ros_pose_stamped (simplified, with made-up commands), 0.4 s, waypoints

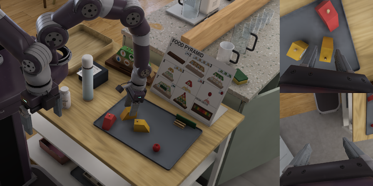R 342 -71 432, 0 0 -100, 0 100 0, 94. L 228 448 53, -8 -16 -98, -89 45 0, 52. Base. Camera 1056 -531 1284, -47 59 -66, 74 67 7
right_pose: {position: {x: 0.3422, y: -0.0711, z: 0.4319}, orientation: {x: 0.000, y: -1.000, z: 0.001, w: 0.001}}
right_gripper: {position: 0.0940}
left_pose: {position: {x: 0.2281, y: 0.4485, z: 0.0526}, orientation: {x: 0.522, y: -0.849, z: 0.047, w: 0.074}}
left_gripper: {position: 0.0515}
base: {forward: 0.0000, left: 0.0000, turn_left: 0.000}

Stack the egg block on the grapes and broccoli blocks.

right_pose: {position: {x: 0.3423, y: -0.0716, z: 0.4318}, orientation: {x: 0.000, y: -1.000, z: 0.000, w: 0.001}}
left_pose: {position: {x: 0.2284, y: 0.4483, z: 0.0395}, orientation: {x: 0.522, y: -0.849, z: 0.046, w: 0.072}}
base: {forward: 0.0000, left: 0.0001, turn_left: 0.000}
